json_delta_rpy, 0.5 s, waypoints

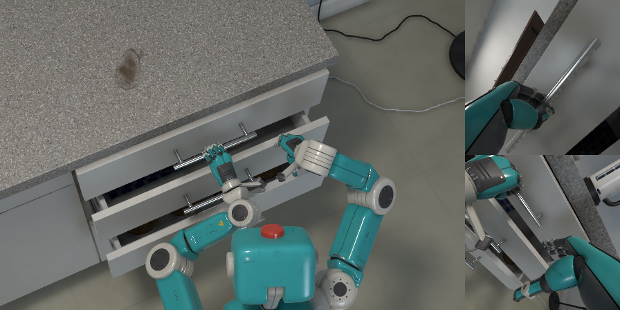R 385 -184 825, 0 0 -100, 100 0 0, 63, tips 10 -8 81, 14 69 82, 3 70 83, -8 70 80, -19 69 68. L 483 -62 791, 87 0 -50, -50 0 -87, 0, tips 10 -27 81, 14 -37 82, 2 -35 82, -8 -39 80, -18 -43 72. Camera -173 316 2328, 37 -24 -90, -44 -89 6

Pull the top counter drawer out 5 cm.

{"right": {"position": {"x": -0.5, "y": 0.2, "z": 0.1}}, "left": {"position": {"x": -50.5, "y": 0.1, "z": 19.1}, "rotation": {"roll": 0.0, "pitch": 0.0, "yaw": 0.1}, "grip": 1.00, "thumb": {"thumb_x": -0.1, "thumb_y": 37.6, "thumb_z": -1.4}, "index": {"index_x": 0.2, "index_y": -33.1, "index_z": -1.4}, "middle": {"middle_x": 0.8, "middle_y": -35.3, "middle_z": -0.4}, "ring": {"ring_x": 0.9, "ring_y": -31.2, "ring_z": -0.5}, "little": {"little_x": -1.0, "little_y": -23.6, "little_z": -2.9}}}
